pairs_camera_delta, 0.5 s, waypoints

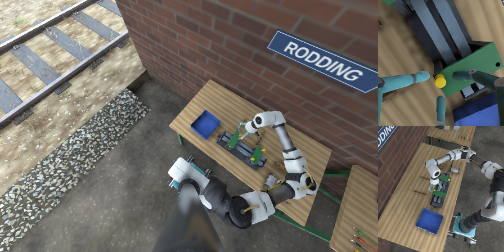R 412 65 992, -6 36 93, -99 -14 -1, 45, tips 0 -29 200, 25 15 199, -25 14 200. Base. Camera 1119, -1 -36 -93

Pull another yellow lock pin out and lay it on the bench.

position x=+0 y=+5 z=+13 rotation rx=-0.1 ry=-0.2 rz=+0.0 grip=+1 thumb thumb_x=+0 thumb_y=+0 thumb_z=+0 index index_x=+1 index_y=+0 index_z=+0 middle middle_x=-1 middle_y=+0 middle_z=+0 | base forward=+0 left=+0 turn_left=+0.0
